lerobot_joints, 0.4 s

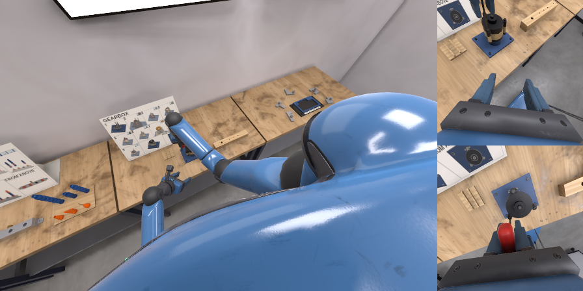R joints -19 26 81 0 -107 -147, 557 -55 158, 0 0 -100, -24 -97 0, 22. L joints -20 -18 120 22 -68 145, 393 20 136, 39 -52 -76, -80 -60 0, 60. Torso joints 831. Base. Camera 89 -31 881, 45 -24 -86, -47 -88 0
{"right_j1.pos": -18.7, "right_j2.pos": 25.5, "right_j3.pos": 81.5, "right_j4.pos": 0.0, "right_j5.pos": -107.1, "right_j6.pos": -147.4, "right_grip.pos": 23, "left_j1.pos": -19.7, "left_j2.pos": -18.1, "left_j3.pos": 119.7, "left_j4.pos": 22.5, "left_j5.pos": -68.0, "left_j6.pos": 144.6, "left_grip.pos": 64, "t1.pos": 831.0, "forward.pos": 0.0, "left.pos": 0.0, "turn_left.pos": 0.0}

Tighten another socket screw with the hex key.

{"right_j1.pos": -18.7, "right_j2.pos": 25.5, "right_j3.pos": 81.0, "right_j4.pos": 0.0, "right_j5.pos": -106.6, "right_j6.pos": -104.2, "right_grip.pos": 0, "left_j1.pos": -19.6, "left_j2.pos": -18.0, "left_j3.pos": 119.7, "left_j4.pos": 22.5, "left_j5.pos": -68.1, "left_j6.pos": 144.6, "left_grip.pos": 64, "t1.pos": 830.7, "forward.pos": 0.2, "left.pos": 0.0, "turn_left.pos": 0.0}
